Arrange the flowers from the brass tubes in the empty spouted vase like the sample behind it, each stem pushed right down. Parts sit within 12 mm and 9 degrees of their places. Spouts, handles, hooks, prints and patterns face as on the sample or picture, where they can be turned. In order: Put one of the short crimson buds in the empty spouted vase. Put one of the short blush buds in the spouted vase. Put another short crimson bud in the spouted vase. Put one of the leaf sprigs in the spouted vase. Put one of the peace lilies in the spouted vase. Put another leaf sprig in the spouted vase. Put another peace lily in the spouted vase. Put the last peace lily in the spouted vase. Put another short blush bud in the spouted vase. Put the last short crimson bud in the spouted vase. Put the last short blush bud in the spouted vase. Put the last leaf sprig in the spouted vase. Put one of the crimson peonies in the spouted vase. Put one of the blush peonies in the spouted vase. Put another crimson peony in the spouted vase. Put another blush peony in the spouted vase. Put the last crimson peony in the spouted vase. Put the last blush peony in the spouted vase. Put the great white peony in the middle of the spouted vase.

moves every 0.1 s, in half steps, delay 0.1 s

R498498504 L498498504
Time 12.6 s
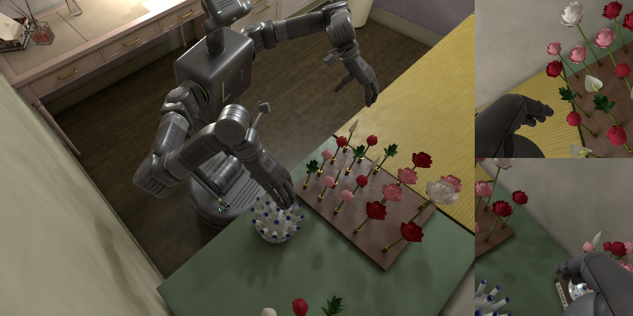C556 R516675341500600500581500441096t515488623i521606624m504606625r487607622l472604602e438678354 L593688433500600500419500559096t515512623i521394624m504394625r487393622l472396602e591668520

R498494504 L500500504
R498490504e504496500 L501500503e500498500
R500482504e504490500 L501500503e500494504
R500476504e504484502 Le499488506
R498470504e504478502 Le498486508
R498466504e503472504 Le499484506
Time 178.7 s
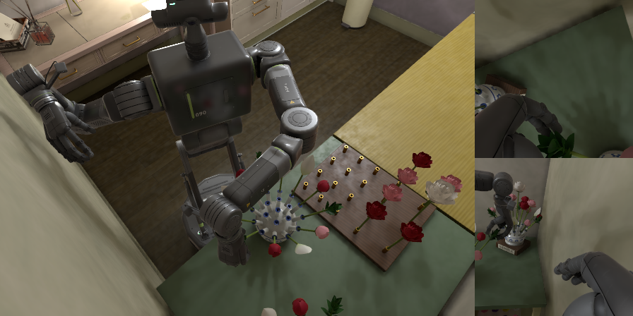C556 R390669377551586491526475407096t515488623i521606624m504606625r487607622l472604602e352705432 L494706315538581545525444579038t515480624i524427626m507429625r490457556l478458550e535654370

L503502499496504494500
L504504502496506494500
L504506504498504495500
L508510506
L510514507
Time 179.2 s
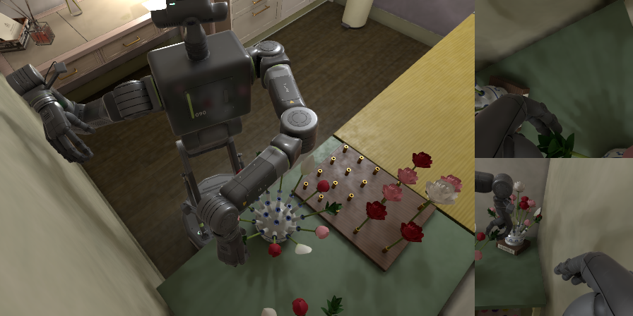C556 R390669377551586491526475407096t515488623i521606624m504606625r487607622l472604602e352705432 L495707315543580542525445580038t515480624i524427626m507429625r490457556l478458550e536654370

L512516508
L511516510
L510518512
L512522513
L514528516
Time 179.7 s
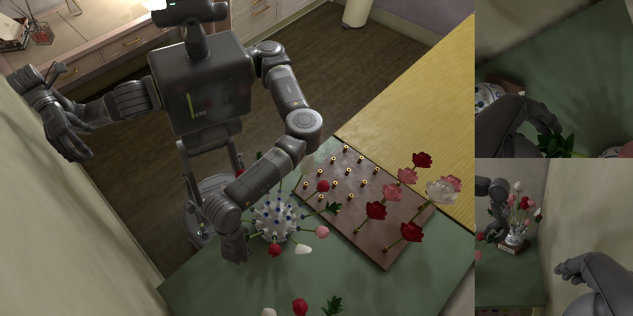C556 R390669377551586491526475407096t515488623i521606624m504606625r487607622l472604602e352705432 L497712318543580542524445580038t515480624i524427626m507429625r490457556l478458550e540656371

L516530517
L519528516
L516524513
L513518511
L507512508
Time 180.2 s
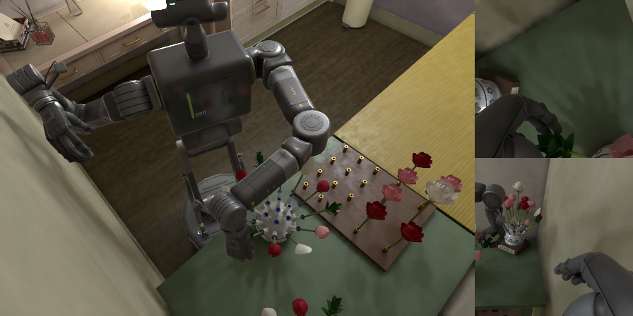C556 R390669377551586491526475407096t515488623i521606624m504606625r487607622l472604602e352705432 L500717321543580542524445580037t515480624i524427626m507429625r490457556l478458550e544659372

hold
hold
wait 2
L504500500t500497500i500502500m500501500
L501494498500500500500t500501500i500501500m500500501
L493482492i500499500m500499500
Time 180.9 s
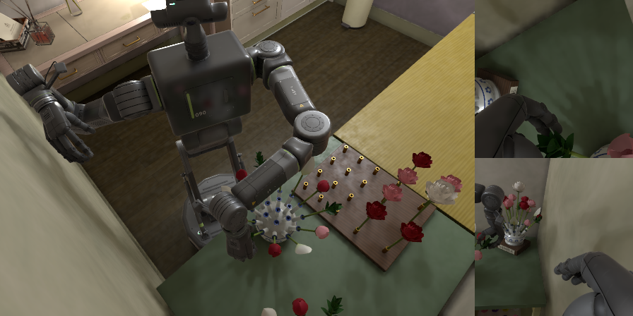C556 R390669377551586491526475407096t515488623i521606624m504606625r487607622l472604602e352705432 L500718321543580542524445580038t515481624i524427626m507428625r490457556l478458550e545660372

L487470485t500501500i500498500m500498500
L493460479t500502500i500497500m500497499e475474496
L508458479497500501500t500504500i500495500m500494500r500501501l500501501
L542456479496498500500t500509500i500491500m500490500r500501502l501503503
L576458482493494501500t500514500i500487499m500486500r500502506l500501504
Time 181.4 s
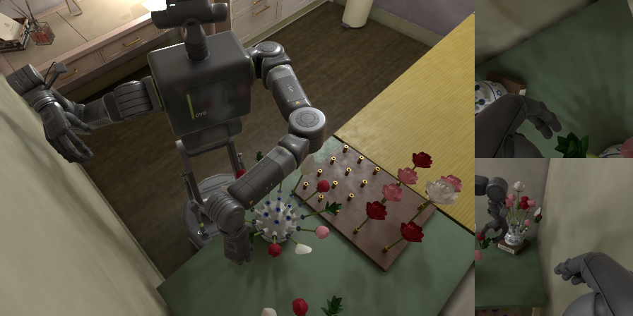C556 R389669377551586492526475407096t515488623i521606624m504606625r487607622l472604602e351705432 L501709317543581541524446581050t515486624i524420626m507421625r490458557l478459552e542654372

L604458485487488503500t500513500i500487499m500487500r500501504l501502504
L614462488485484504500i500492500r500501507l501501505
L617464489480480504500r500501505e580480538
L618468492478478504500r500501503l500499503e582480546
L619472495477476506500r500500501l500500502
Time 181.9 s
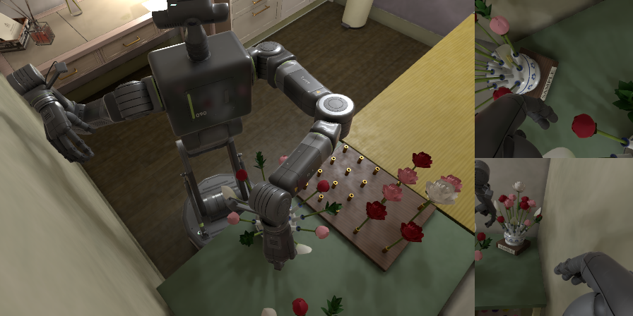C556 R390669377551586492526475407096t515488623i521606624m504606625r487607622l472604602e351705432 L528700313535587534513460591076t514499624i524408626m507409625r490460565l479461558e563650381

L622476498477476506500r500500501
L623482501479476507500
L623486504479476507500
L623490508478476509500e566506564
L623494510479476510500
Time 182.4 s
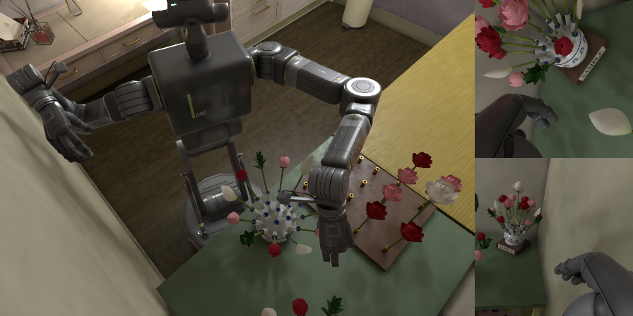C556 R390669377551586491526475407096t515488623i521606624m504606625r487607622l472604602e351705432 L555696312524594523497477597076t514499624i524408626m507408625r490460566l479461560e578651392

L623496514479474510500
L622504516481474511500
L623506519481474511500
L621512522483474512500e538516564
L620512524483474512500
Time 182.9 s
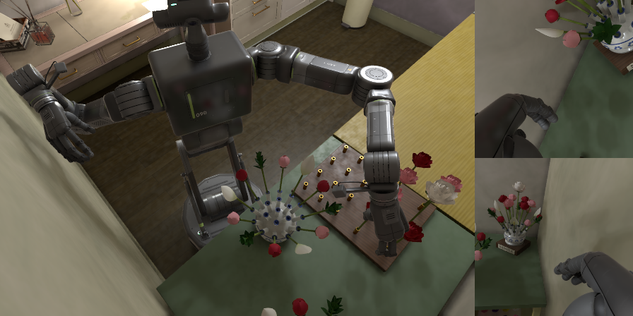C556 R390669377551586491526475407096t515488623i521606624m504606625r487607622l472604602e351705432 L589696316510599509474493596076t514499624i524408626m507408625r490460566l479461560e594656412

L617516525483476512500
L613520525487482509500
L604522525492488507500
L586524521496494504500
L560518514496496503500
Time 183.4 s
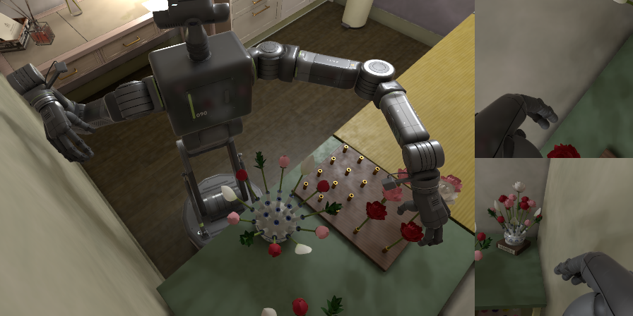C556 R390668378551586491526475407096t515488623i521606624m504606625r487607622l472604602e351705432 L616701322501600500461500592076t514499624i524408626m507408625r490460566l479461560e599661422

L534512508499498502500
hold
hold
L498500499
hold
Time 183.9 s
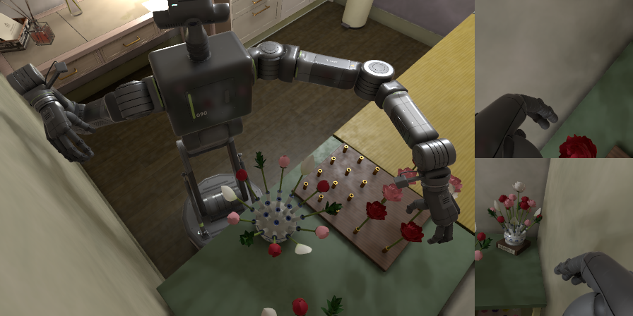C556 R390669378551586491526475407096t515488623i521606624m504606625r487607622l472604602e351705432 L620703323500600500460500592076t514499624i524408626m507408625r490460566l479461560e599662423

L500512500t501493500i500504500m499505500
L498532499e501506503
L496546498t500494500i500504500m500505500e501510503
L497550496t500494500i500504500m500505500
L499544497t500495500i500504500m500505500
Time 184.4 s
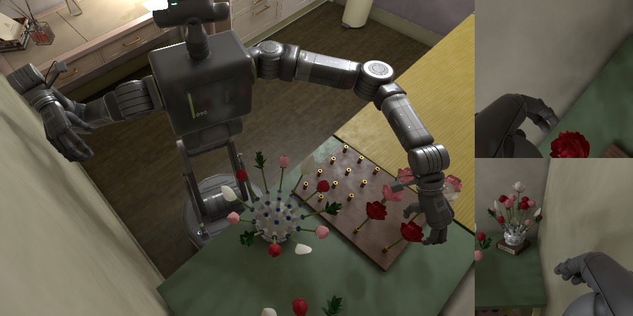C556 R390669378551586491526475407096t515488623i521606624m504606625r487607622l472604602e352705432 L619710323500600500460500592064t515492624i524412626m506414625r490460566l479461560e599663423

L501532498t500495500i500504500m500505500
L500520500t500501500i500505500m501500500
hold
Lt500496500i500500499m500502500
Lt501489500i500501500m499504500r500500497l500499498
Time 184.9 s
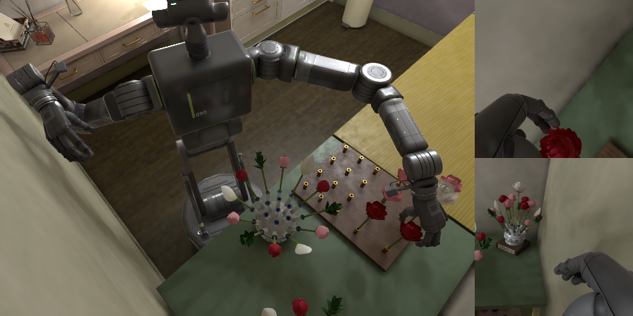C556 R390669378551586491526475407096t515488623i521606624m504606625r487607622l472604602e351705432 L619715323500600499460501592060t515492624i524417625m507416625r490460566l479461560e599666423

Lt501487500m499505500l501500497
Lt501489500i499503501r500500497l501499497
L503508499i499504500m500506499r500500497l501499497
Lt500492500m500507499r500500497
hold
